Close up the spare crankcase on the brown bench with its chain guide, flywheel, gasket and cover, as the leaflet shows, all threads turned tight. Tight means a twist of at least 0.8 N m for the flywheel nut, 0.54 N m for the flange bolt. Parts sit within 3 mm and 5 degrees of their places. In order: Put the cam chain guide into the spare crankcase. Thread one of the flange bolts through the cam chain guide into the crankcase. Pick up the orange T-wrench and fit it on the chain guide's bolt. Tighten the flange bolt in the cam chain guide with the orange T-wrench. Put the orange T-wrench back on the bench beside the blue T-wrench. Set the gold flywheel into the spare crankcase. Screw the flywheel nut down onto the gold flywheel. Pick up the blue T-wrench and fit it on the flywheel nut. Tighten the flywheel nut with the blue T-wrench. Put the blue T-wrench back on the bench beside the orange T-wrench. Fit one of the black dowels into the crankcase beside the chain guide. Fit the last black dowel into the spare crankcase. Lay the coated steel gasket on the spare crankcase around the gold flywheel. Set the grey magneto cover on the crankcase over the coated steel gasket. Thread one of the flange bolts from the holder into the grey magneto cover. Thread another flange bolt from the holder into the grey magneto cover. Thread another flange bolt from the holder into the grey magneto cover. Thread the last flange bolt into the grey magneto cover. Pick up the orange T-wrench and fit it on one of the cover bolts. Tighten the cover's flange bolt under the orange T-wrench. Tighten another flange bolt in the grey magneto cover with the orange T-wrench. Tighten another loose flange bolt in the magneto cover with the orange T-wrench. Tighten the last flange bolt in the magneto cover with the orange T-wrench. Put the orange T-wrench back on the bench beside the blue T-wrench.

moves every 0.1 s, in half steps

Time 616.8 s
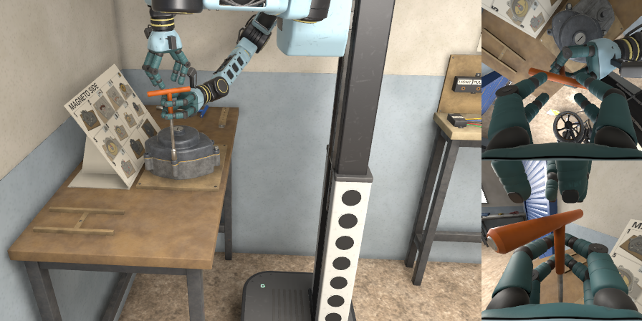C528 R448605524443499418418499557000t519491631i519505630m481506630r481493631e514578632 L451585526501600501571499571041t519528631i519471631m481471631r481528631e472519453

Ri500497499 L504498499500356500500
Rm500497499 L502500500500358500500
Rt500502499 L502500500500358500500
L502500500500358500500
L504498499500358500500e500490502
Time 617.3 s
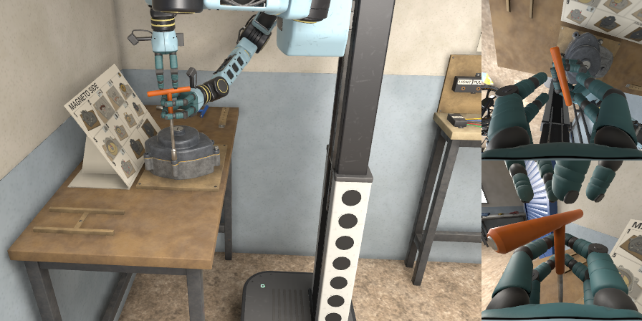C528 R448605524443499418418499557000t519492630i519505630m481506630r481493631e514578632 L451585526500600501484499599041t519528631i519471631m481471631r481528631e472519453

Rm500497498 L504498499500358500500
L504498501500358500500
L502498502500356500500
L502500500500356500500
Rm500497499 L502500500500358500500
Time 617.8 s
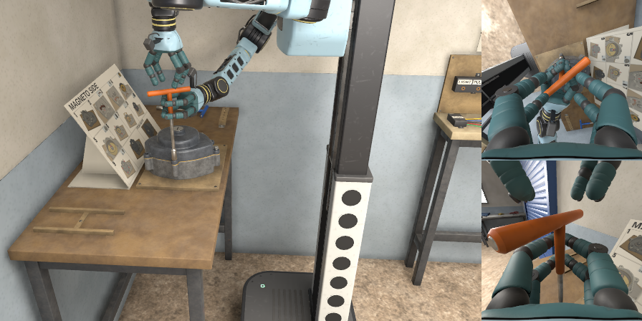C528 R449605524443499418418499557000t519492630i519505630m481506630r481493631e514578632 L451585526499600501403499526041t519528631i519471631m481471631r481528631e472517453

L502500500500358500500e499492504
L502498500500358498500
L502498502500358498500
L502498502500358500500
L502500500500358500500
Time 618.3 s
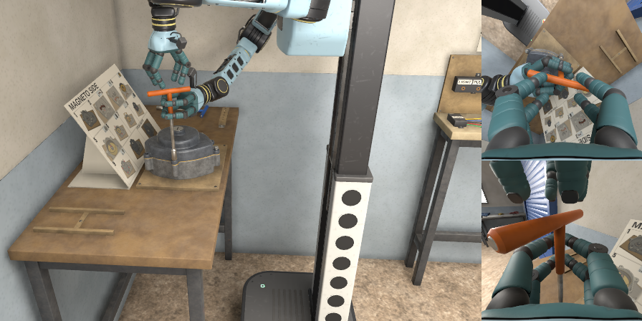C528 R449605524443499418418499557000t519492630i519505630m481506630r481493631e514578632 L451585526499600500422499437041t519528631i519471631m481471631r481528631e472516454

L502500500500356500500e499490506
L502500500500364500500
Ri500496498 L502498500500404500500
L504498499500448500500
hold
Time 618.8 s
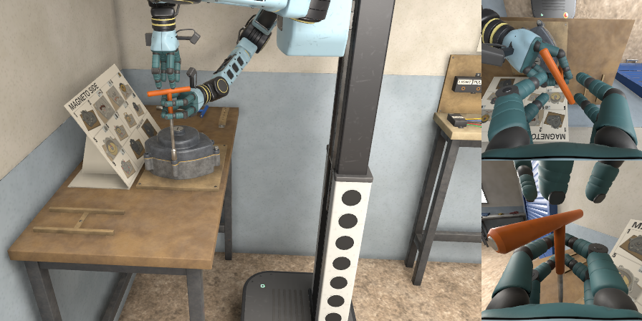C528 R449605524443499418418499557000t519491630i519505630m481506630r481493631e514578632 L451585526500600499494499400041t519528631i519471631m481471631r481528631e472514454

hold
Ri500497499
hold
L502504502
L503514505500502500500
L505524505
L505528503
